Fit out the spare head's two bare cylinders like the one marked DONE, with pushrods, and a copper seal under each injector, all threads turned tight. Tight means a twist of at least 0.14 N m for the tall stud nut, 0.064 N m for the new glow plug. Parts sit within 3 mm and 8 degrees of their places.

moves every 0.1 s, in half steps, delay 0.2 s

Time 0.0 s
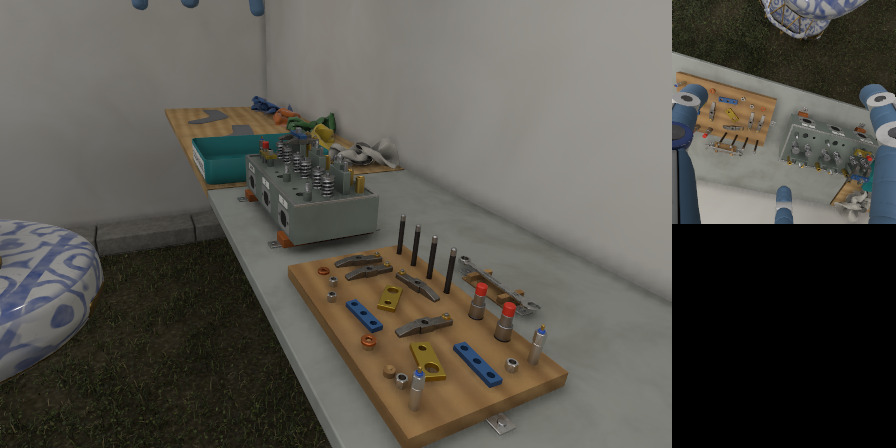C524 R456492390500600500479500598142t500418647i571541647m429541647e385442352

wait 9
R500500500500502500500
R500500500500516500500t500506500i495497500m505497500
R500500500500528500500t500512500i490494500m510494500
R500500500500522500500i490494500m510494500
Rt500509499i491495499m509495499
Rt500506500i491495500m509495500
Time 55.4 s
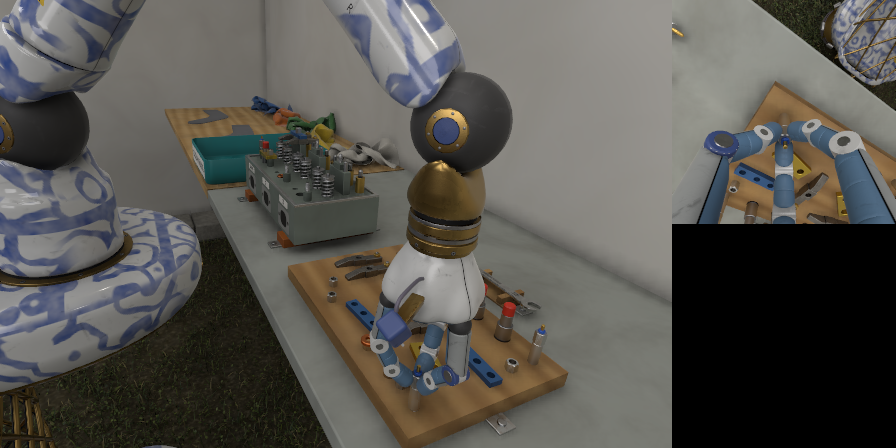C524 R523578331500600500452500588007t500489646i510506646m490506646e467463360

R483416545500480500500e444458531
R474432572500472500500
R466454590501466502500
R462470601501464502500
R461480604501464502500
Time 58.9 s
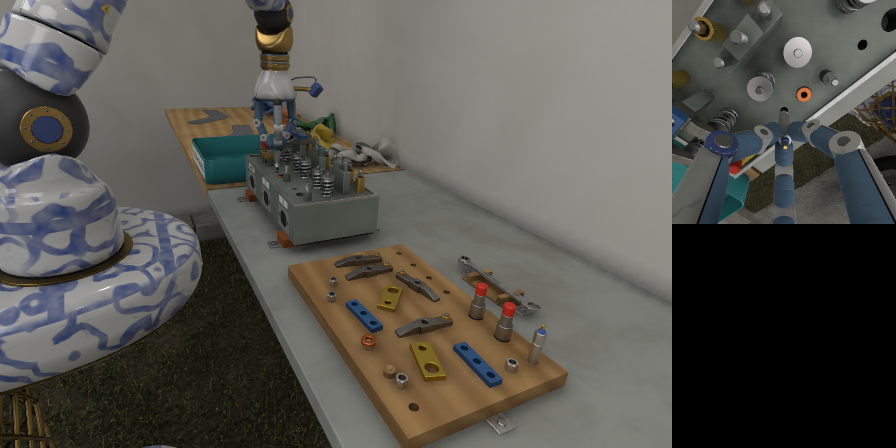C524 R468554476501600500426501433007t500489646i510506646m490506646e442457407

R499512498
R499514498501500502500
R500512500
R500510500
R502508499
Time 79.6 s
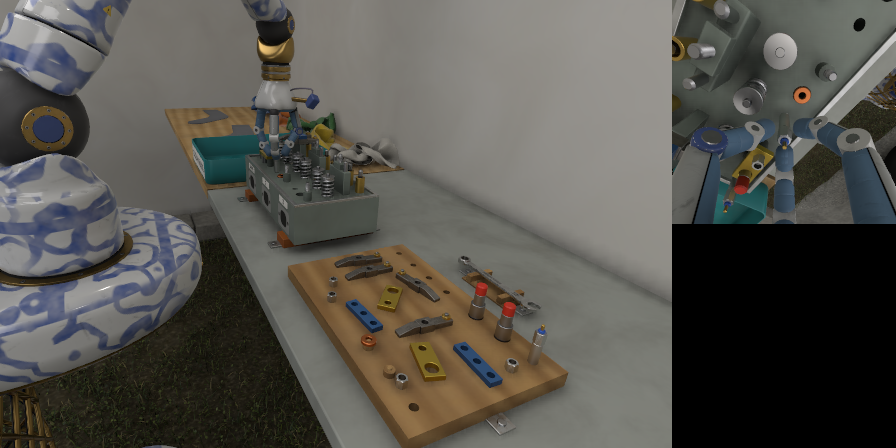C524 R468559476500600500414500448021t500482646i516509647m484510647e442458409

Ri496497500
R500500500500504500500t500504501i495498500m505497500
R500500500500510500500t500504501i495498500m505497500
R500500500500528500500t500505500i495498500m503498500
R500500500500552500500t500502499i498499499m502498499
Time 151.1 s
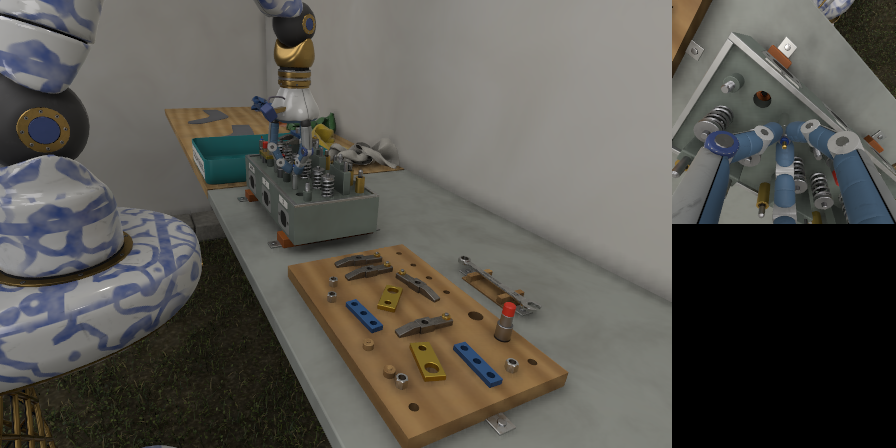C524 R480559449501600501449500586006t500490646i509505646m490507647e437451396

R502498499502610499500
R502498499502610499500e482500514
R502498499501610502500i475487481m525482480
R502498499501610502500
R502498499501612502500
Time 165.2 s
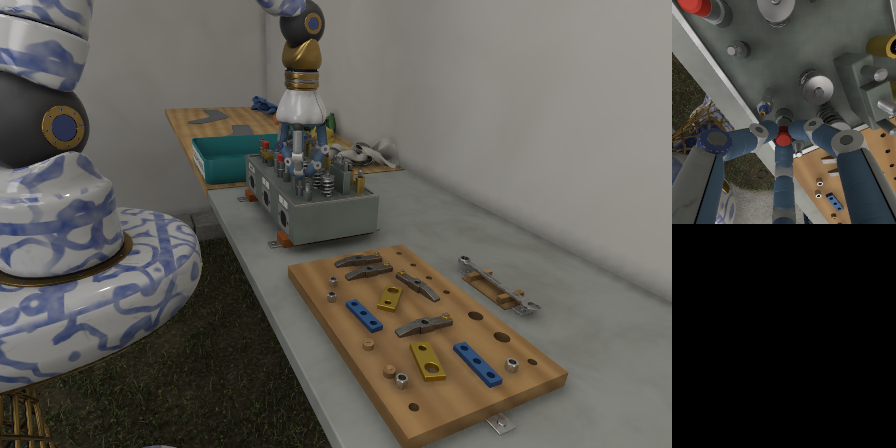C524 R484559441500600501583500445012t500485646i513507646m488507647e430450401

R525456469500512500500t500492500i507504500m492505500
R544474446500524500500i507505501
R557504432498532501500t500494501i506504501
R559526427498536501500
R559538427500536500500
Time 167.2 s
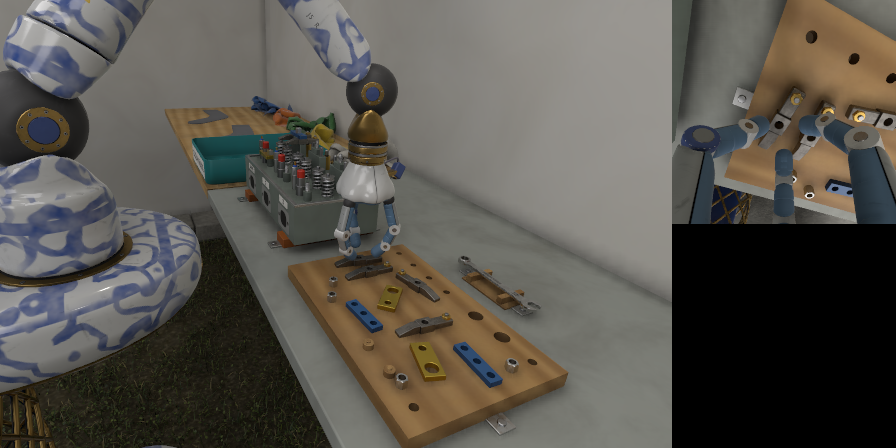C524 R512582407501600500533500405032t500476646i521512647m479512646e453462405

R500510500
R500506500
hold
hold
hold
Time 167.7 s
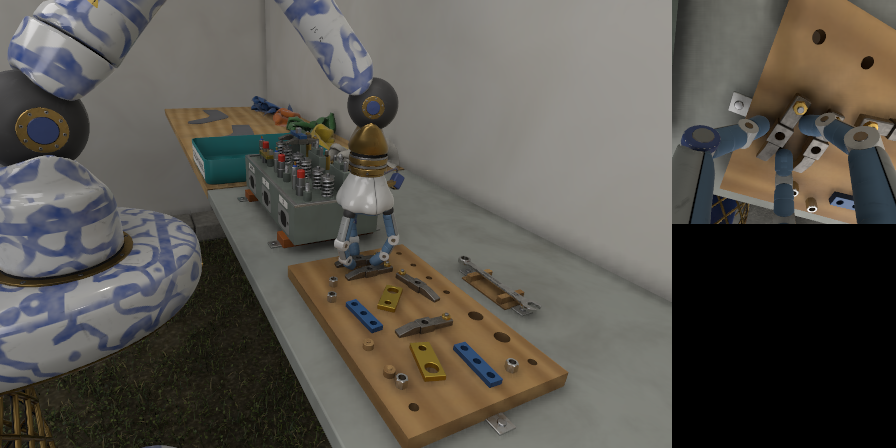C524 R512586407500600500533500406032t500476646i521512647m479512646e456464406

Rt500504500i496497500m504498500
hold
Rt500504500i495497500m504498500
Rt500504500i495497500m504498500
Rt500499500i495497500m504498500
Rt500499500i500500499m504497500
Rt500502499i497498498m501499499
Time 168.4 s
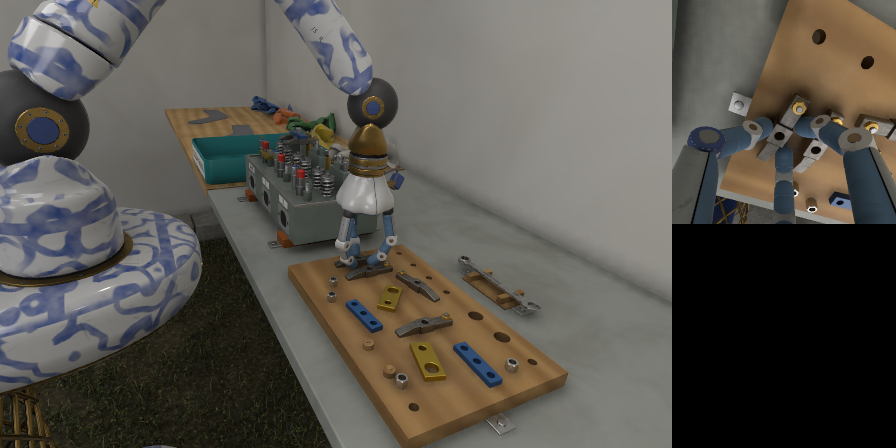C524 R512586407500600500533500406024t500480647i517510647m483510647e456464406

Rt500507498i494496497m504497497
Rt500508497i492495497m505497497
Ri493495497m505496497
Ri494495497
Rt500506498i495495497
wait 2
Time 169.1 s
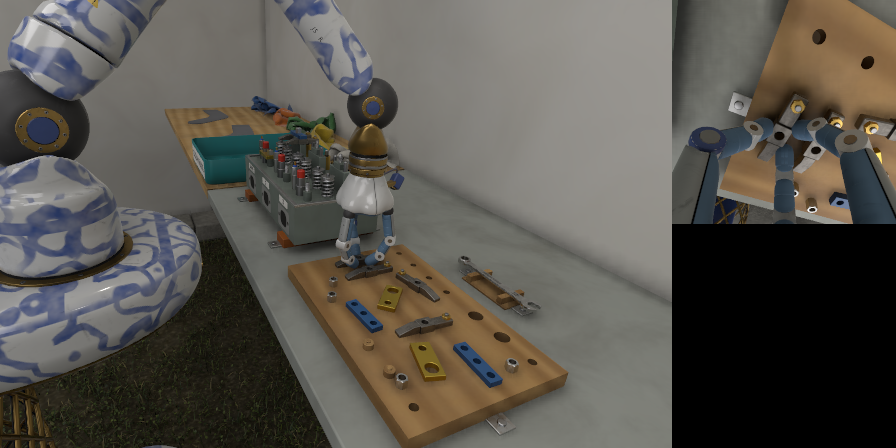C524 R512586407500600500533500406020t500480646i514509646m485509646e456464406

R500474500
R500444500
R500418500
R501402502500498500500
R498394510i496494497m504496498
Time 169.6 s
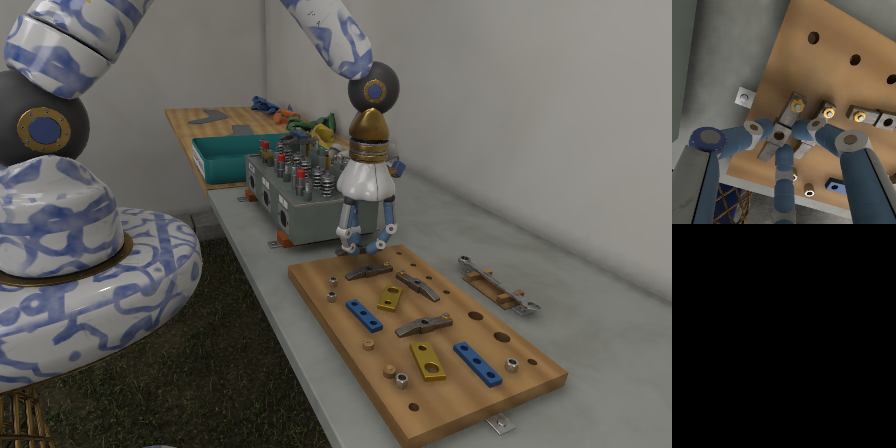C524 R512578407500600500533500406020t500480647i514509646m485509646e453461405

R492398520500496500500
R486412543
R480428565498496501500
R474450584499496503500
R470468594501496502500
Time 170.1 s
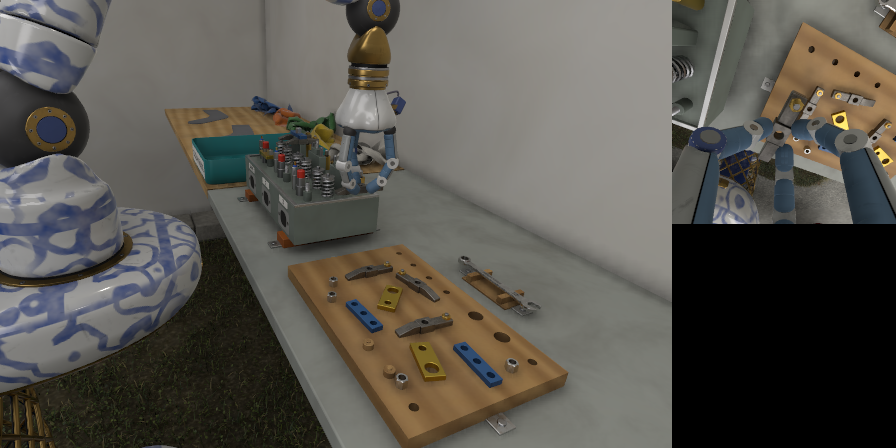C524 R510553413500600500536500407020t500480647i514508646m485509646e440452398

R469480600
R469484600500498500500
R467486601500496500500e484512538
R467486601502496499500t500507497m502496498e485516540
R467484601502496499500
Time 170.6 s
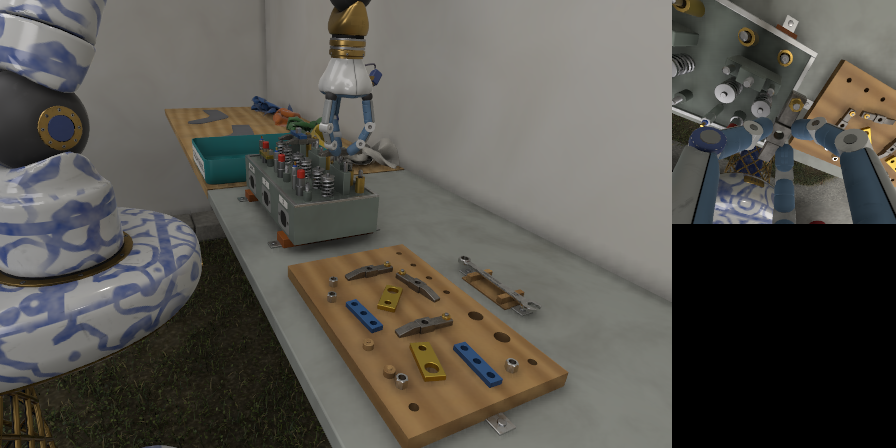C524 R502546439500600499538499408020t500480647i514508646m486509646e435453403

R469484600
R469486600501496502500
R468490598503496501500
R468504595502496499500
R473520586
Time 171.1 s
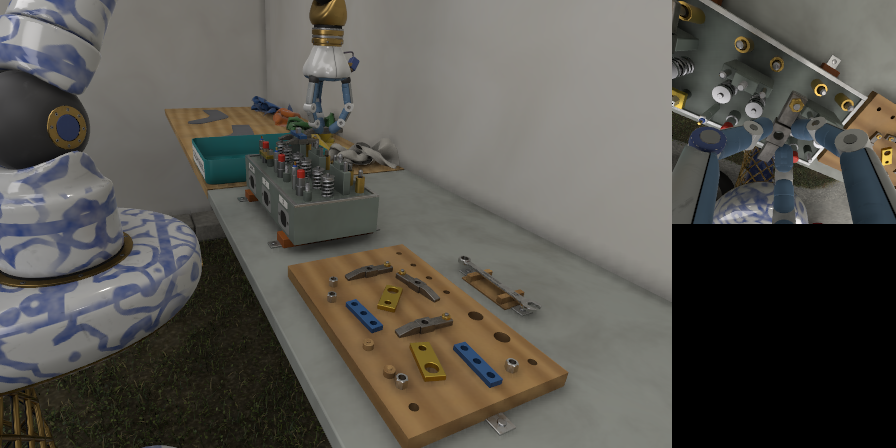C524 R493542465500600499542499409020t500480647i514508646m485509645e432458414

R481536559
R492540527
R497524508
R501508502
Rt500508497i497494498m502496500
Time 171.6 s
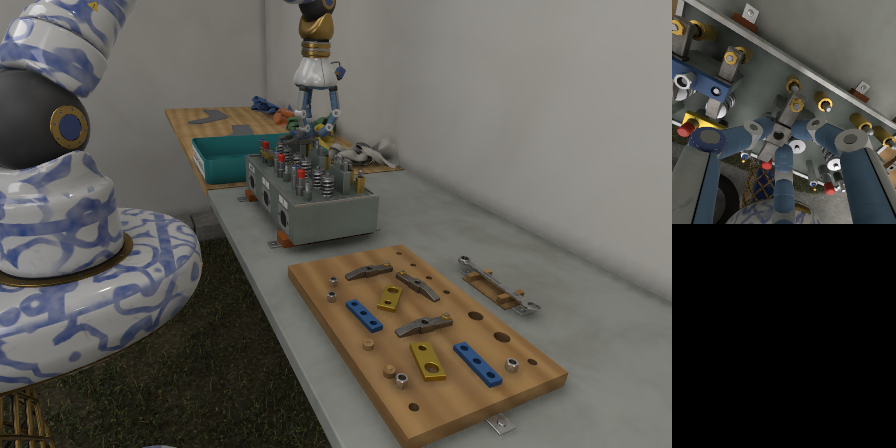C524 R487549481500600499543499410020t500480647i514508646m485509645e432466424

hold
R499498498503500501500
R498502496507504501500
R499508494513508500500
R500510496511508499500
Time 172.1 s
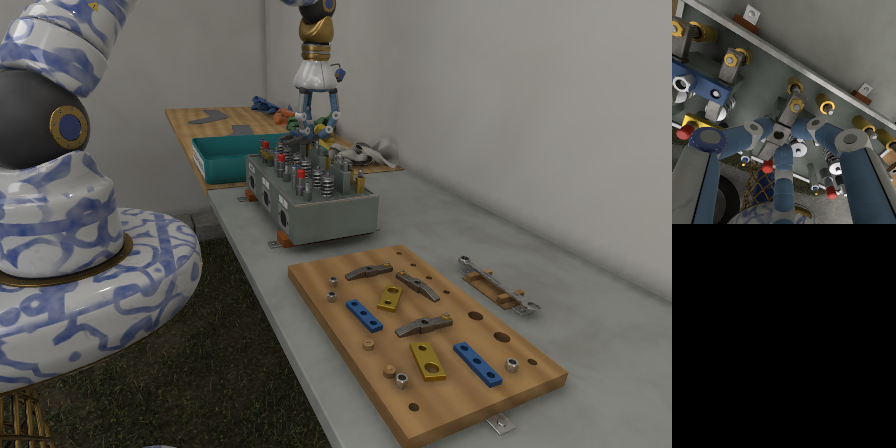C524 R487549481500600501543501410020t500480647i514508646m485509647e433466424

R501508497
R500508500
R500510500
R500510500
R500510500
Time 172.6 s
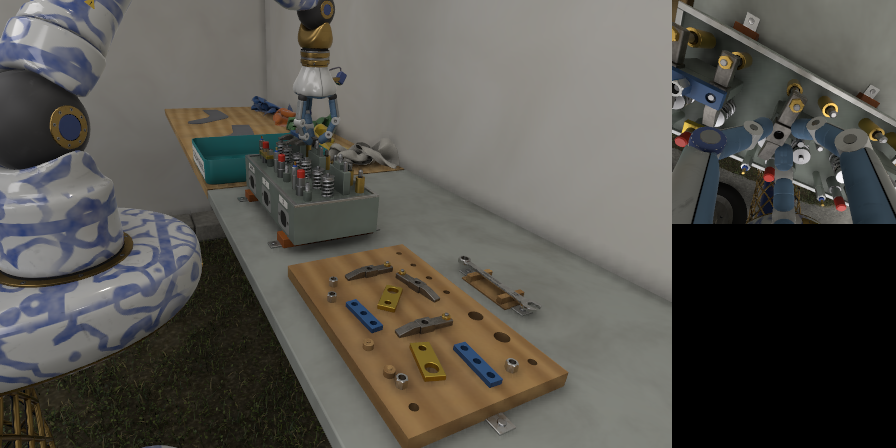C524 R487552481501600507539506408020t500480647i514508646m485508647e432464422

R500508500
R500508500
R500508500
R499508498
hold
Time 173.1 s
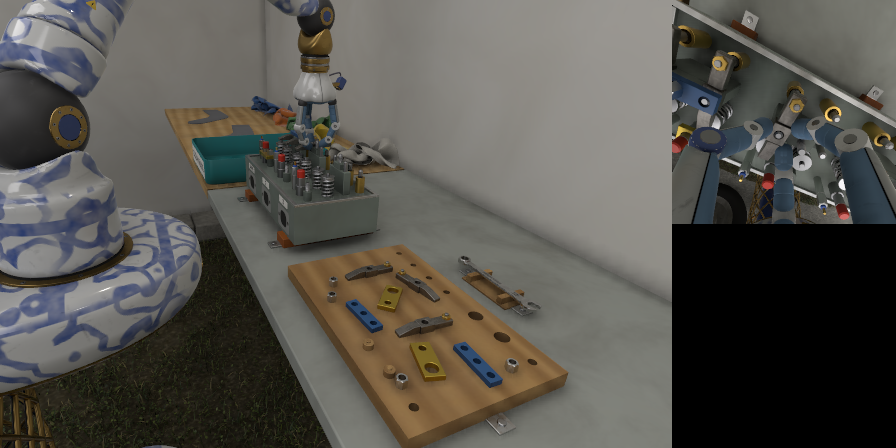C524 R487555481501600507539506408020t500480647i514508646m485508647e432464423

hold
hold
R500502500t500504498i497497499m501498499
Rt500501500i499500500m500499500
Rt500499500i501500500m499500500
Rt500499500i502501500m498501500
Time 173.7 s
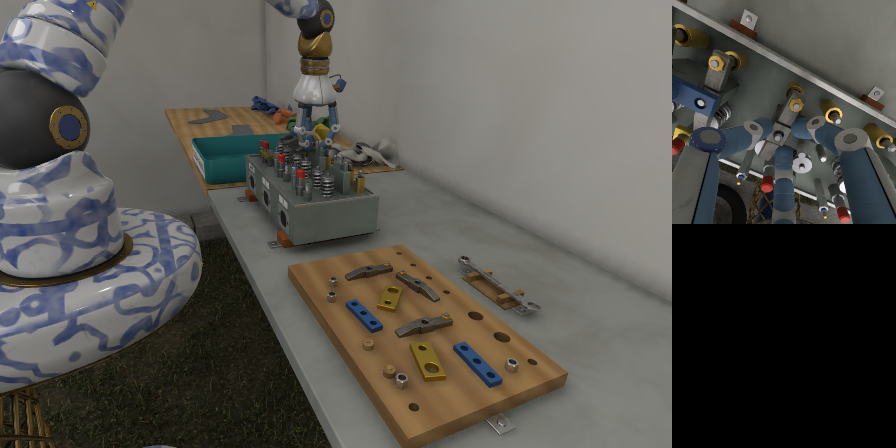C524 R488556481501600507539506408020t500480647i515508647m485509647e432465423

Rt500498499m497501500
Rt500498500i502502500m497502500
Rt500496500i505503500m495503500
R500498500t500498500
Rt500500499i503502500
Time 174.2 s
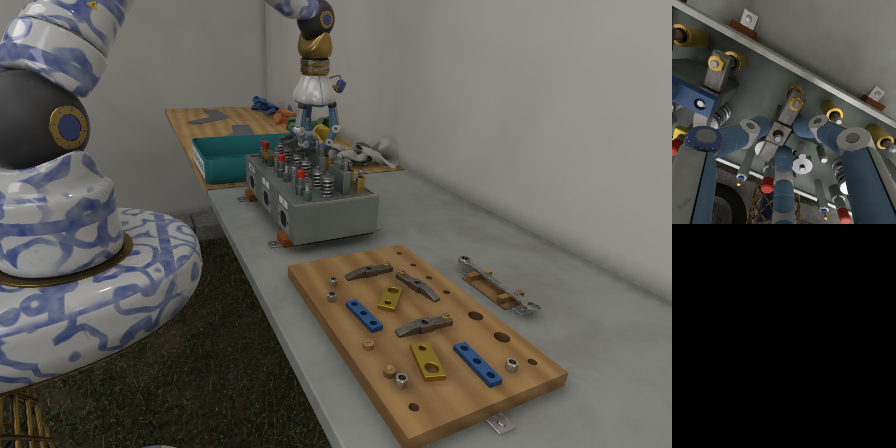C524 R487556481501600507539506408026t500477647i517509647m483510647e432465423

hold
R499486498t500501500i500501500
R501460497
R508442480
R518444448
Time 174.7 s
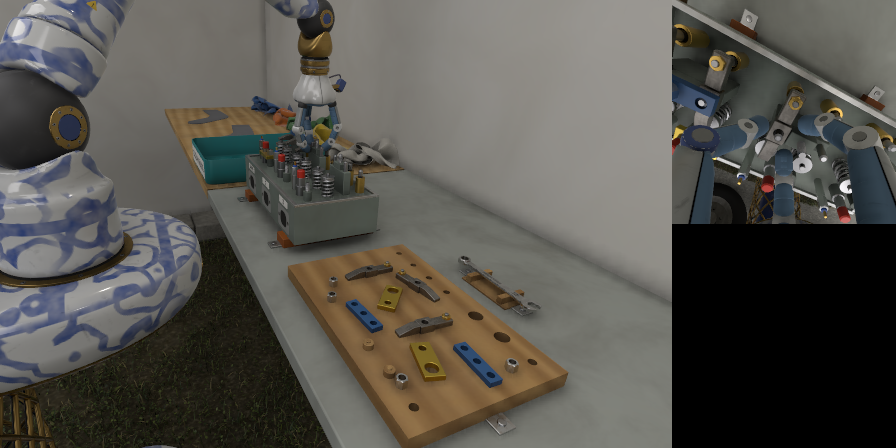C524 R487555481501600507539506408033t500476646i521512647m479512647e432464423

R528462415498498501500
R533486399
R536504396496498500500
R536510396
R536512396
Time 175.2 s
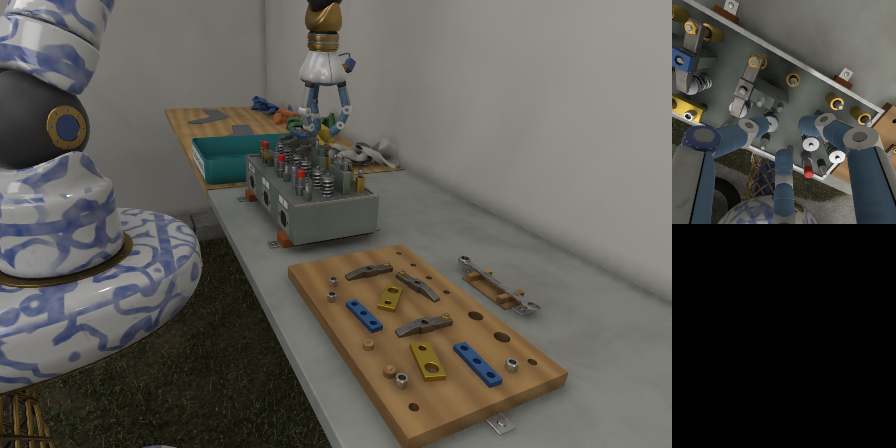C524 R493544465500600507539506408033t500476647i521512647m479512647e432457412

R538512395498498501500
R538512395496498502500
R536510396496498500500
R536512396
R536512396497498499500e518498482
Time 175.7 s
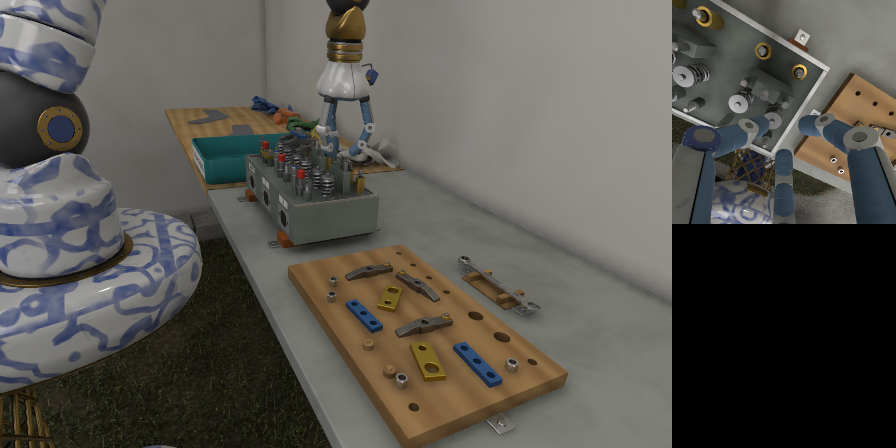C524 R503547437500600505541504409033t500476647i521512647m479512647e435452402

R536516396
R535524398496498500500
R532542409
R525568426
R516588449497498499500
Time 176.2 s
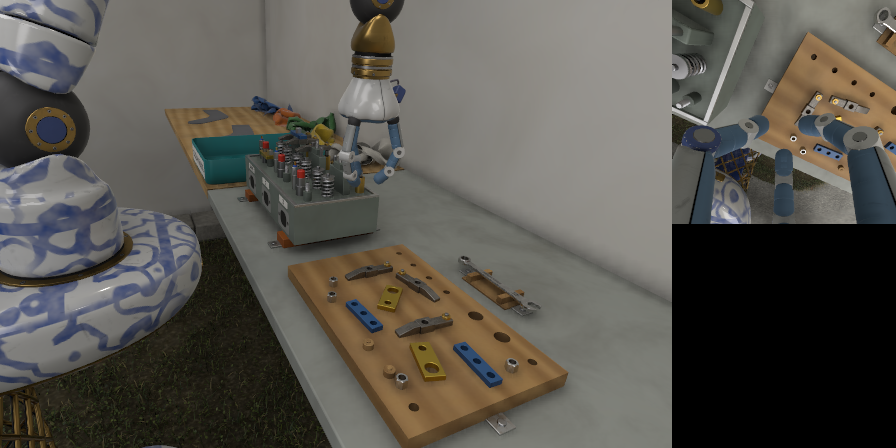C524 R512552410500600503542502409033t500476647i521512647m479512647e441452396

R508600473496498500500
R504594491
R499576498
R499548498
R500522500
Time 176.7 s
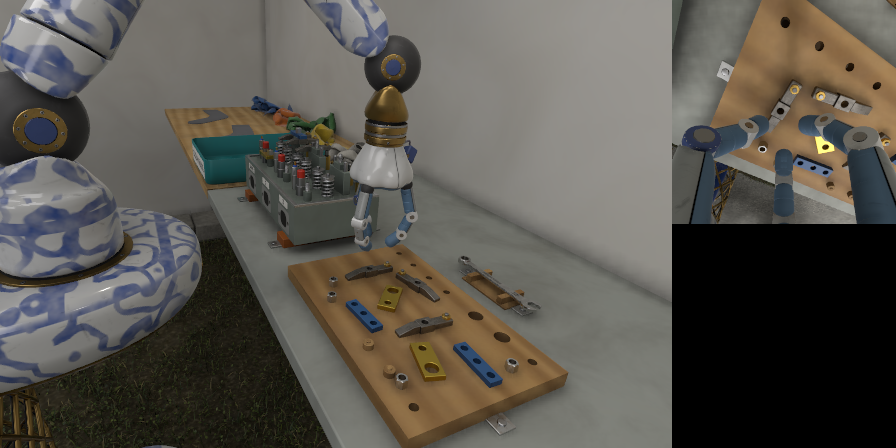C524 R517574398499600500543500410033t500476647i521512647m479512647e454460400

hold
hold
hold
R498510501
R498520501498500501500
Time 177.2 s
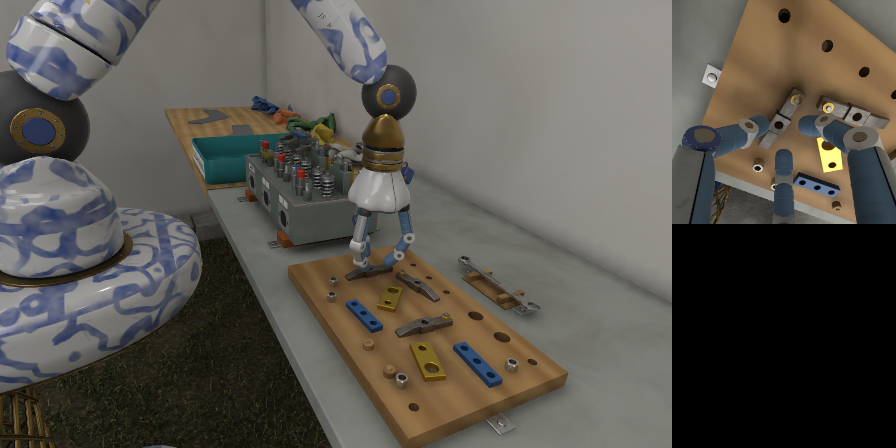C524 R516581398500600500543500410033t500476647i521512647m479512647e457462401

R498522501
R500516500
R499510498
R500506500
R500504500
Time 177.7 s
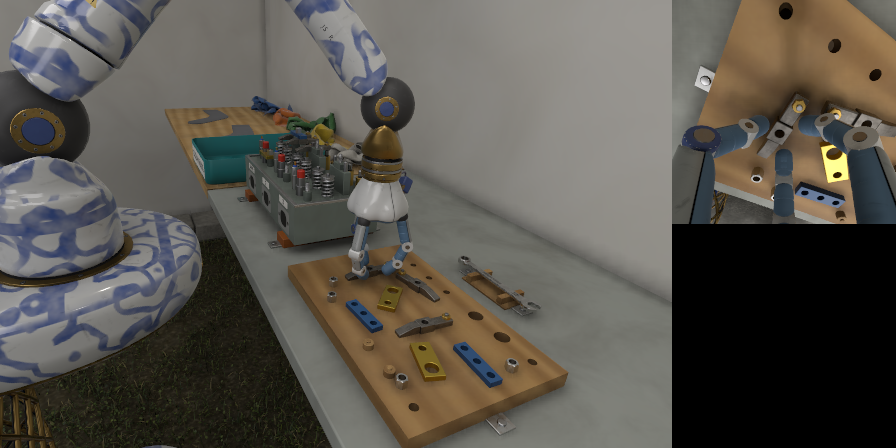C524 R516585398499600499543500410033t500476647i521512647m479512647e459464402

hold
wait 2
Rt500506500i495497500m505497500
hold
Rt500506500i495497500
Rt500501500i495497500m505497500
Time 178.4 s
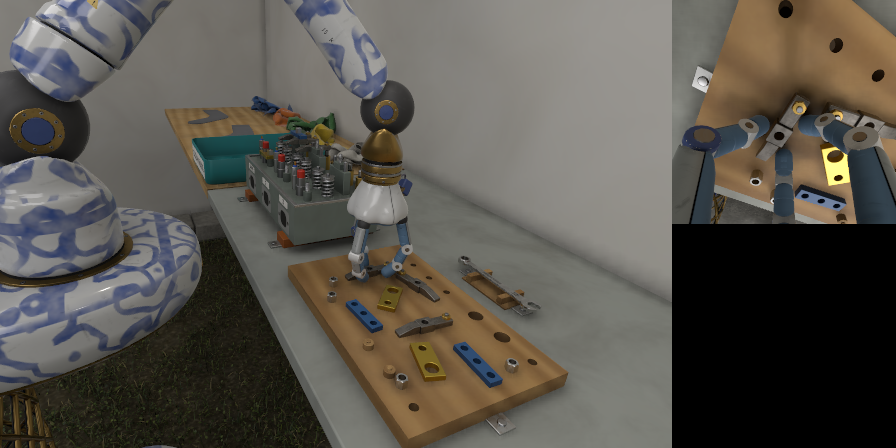C524 R516586398499600499543500410031t500477647i520512647m479512647e460465402

Ri500499499m505497499
Rt500502499i498498499m501499499
Rt500507497i495496497m504497497
Rt500509496i492495496m506496496
hold
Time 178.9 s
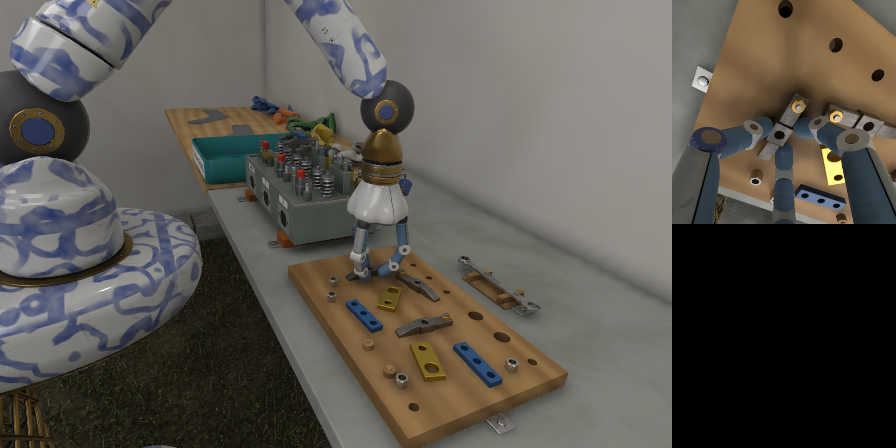C524 R516586398499600499543500410022t500479647i516510647m484509647e460465402

Rt500508497i494495497
Rt500505498i496496498m503496498
hold
hold
R499472503
R498442505
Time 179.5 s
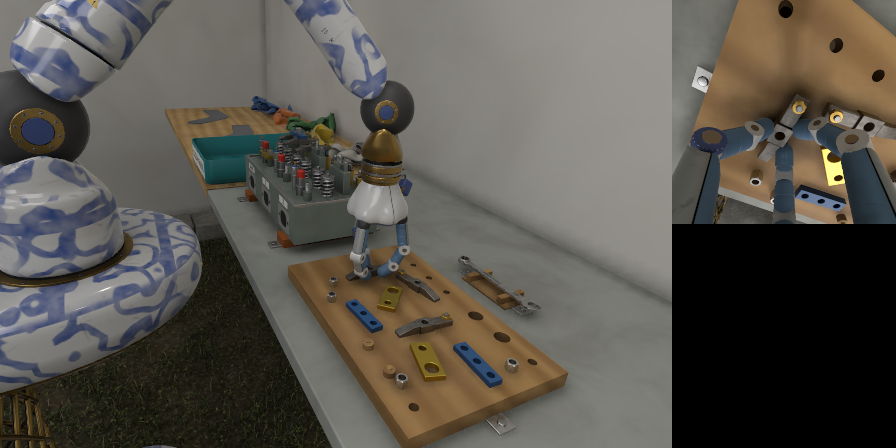C524 R516586398499600499543500410020t500481647i515509646m485509646e460465402

R494416519
R491406534
R486410555t500507498i496495498m505496498
R481422571500500500500i495495498m505495498
R477438586t500508497i495494497
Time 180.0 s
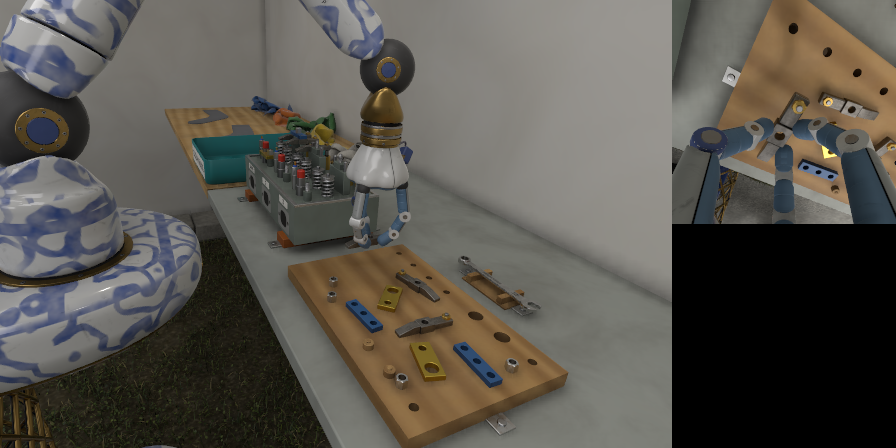C524 R515570402500600499544500410020t500481647i515509646m484509646e451458401

R475448594m505495497
R474454597
R473454595502500499500
R473454595
R474456597
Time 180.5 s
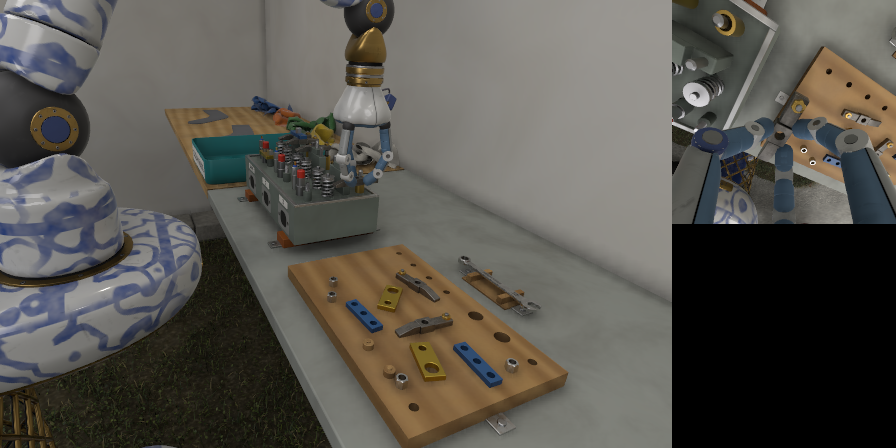C524 R509554424500600499543499410020t500481647i515509647m485509646e440454403

R473468600
R475484594
R481512567e494518537
R489532535
R498526513
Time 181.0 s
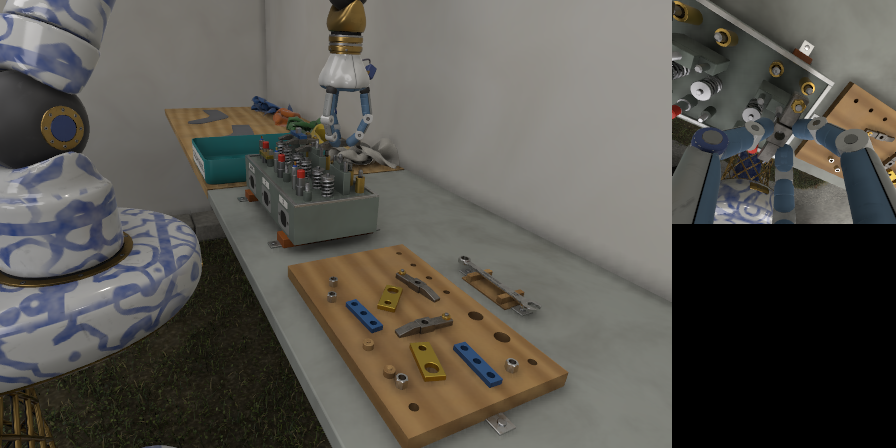C524 R501545450500600499543499410020t500481647i515509647m485509646e435456410

hold
hold
Rm504494498
R499500498502502499500
R499504498506504499500
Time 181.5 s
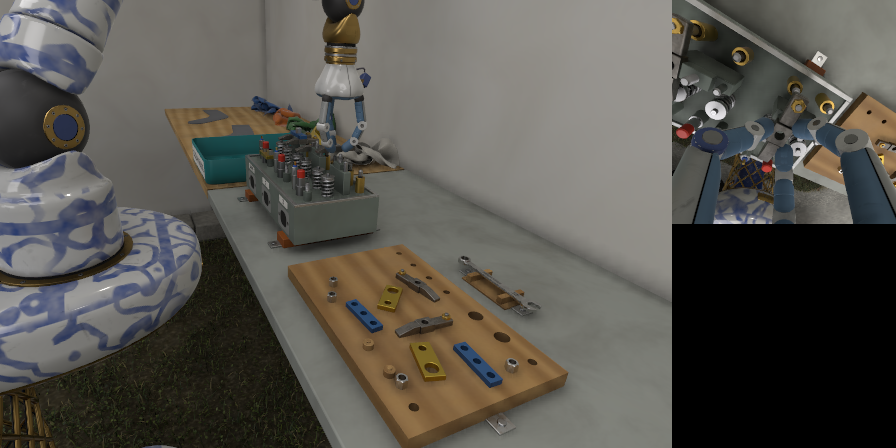C524 R500549455500600500543500410020t500481647i515509646m485509646e435458414

R499508498511506499500
R501510497
R499510498
R500510500
R500510500i496495498
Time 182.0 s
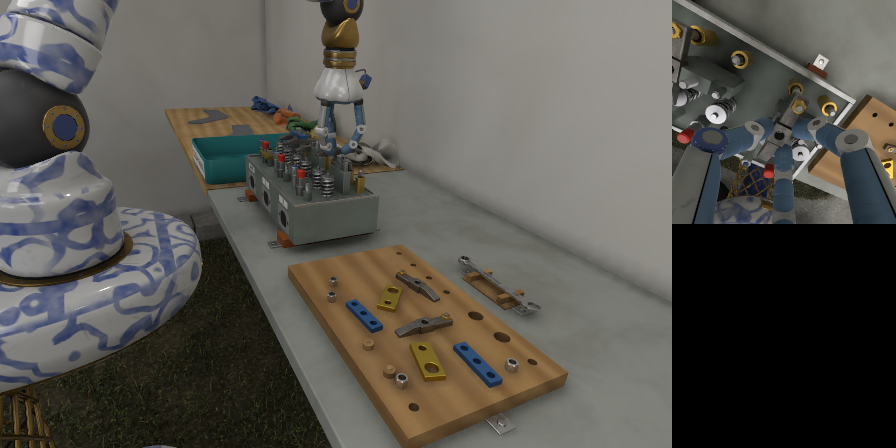C524 R500551454501600505541504409020t500481647i515509646m484508647e435457412

R500510500500502500500
R500510500
R500510500
R500508500
R500508500
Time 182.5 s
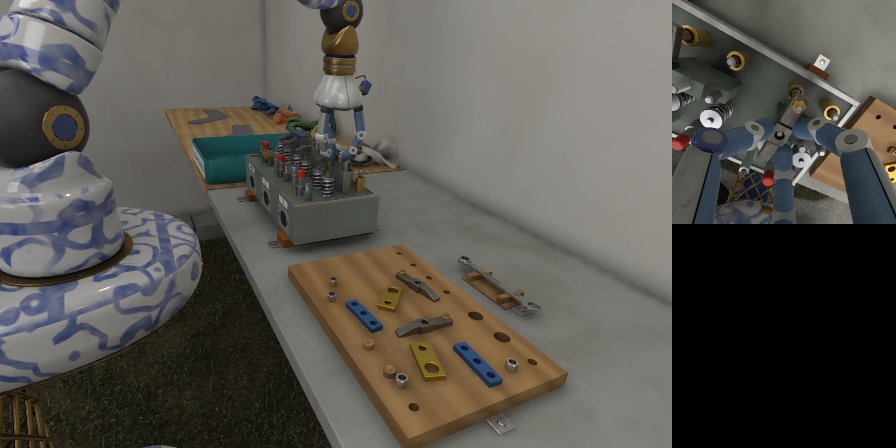C524 R500554454501600505540504408020t500481647i515509647m484508647e436458413

R500506500
R500504500
hold
hold
Rt500507497i497496498m503496498
